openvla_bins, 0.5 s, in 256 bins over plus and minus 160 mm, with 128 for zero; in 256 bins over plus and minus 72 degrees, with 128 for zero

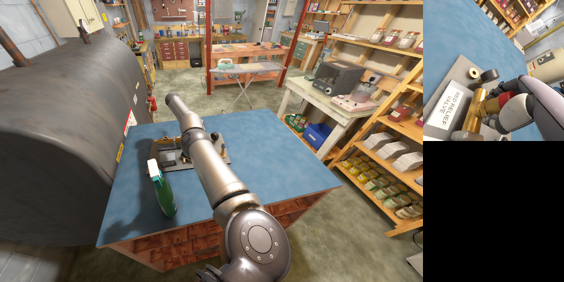R -69 -43 758, -1 73 68, 98 13 -13, 16, tips 5 25 103, 19 54 105, 3 54 105, -10 48 102. Base. Head -57 43. Camera 577, 0 -73 -69

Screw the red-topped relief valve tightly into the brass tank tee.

128 128 128 128 123 123 69 111 104 138 130 142 133 127 139 131 128 131 128 128 128 128 128 128
